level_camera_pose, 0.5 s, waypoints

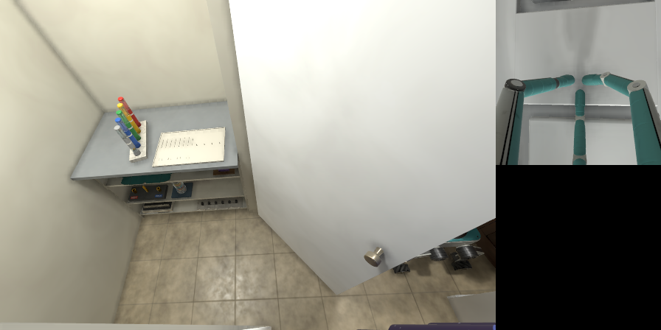R 333 849 389, -75 43 -50, 30 -46 -84, 15, tips 0 -13 200, 11 7 199, -12 10 200. Base. Camera 998, -8 81 59, 100 9 0
R583712347425543450530454416015t500500500i500500500m500500500 B500500500

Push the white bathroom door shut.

R576712341424542452529455415014i501501501m501497499
